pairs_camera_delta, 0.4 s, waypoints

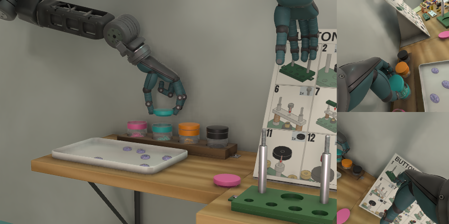R 229 -105 949, 0 98 17, 50 -15 85, 96, tips 15 -12 123, 21 106 124, 4 106 125, -13 107 122. L -12 -7 1276, -1 98 18, -100 0 -2, 43, tips 15 -17 124, 25 -77 125, 6 -74 125, -10 -42 56. Camera 312, 0 -98 -17

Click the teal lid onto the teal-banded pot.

R: position x=+0 y=+0 z=+0 rotation rx=+0.0 ry=+0.2 rz=+0.0 | L: position x=-3 y=+11 z=+3 rotation rx=+0.1 ry=-0.8 rz=+0.2 grip=-15 thumb thumb_x=+3 thumb_y=-42 thumb_z=-15 index index_x=-3 index_y=+24 index_z=-6 middle middle_x=+0 middle_y=+20 middle_z=-8 ring ring_x=+0 ring_y=+0 ring_z=+0
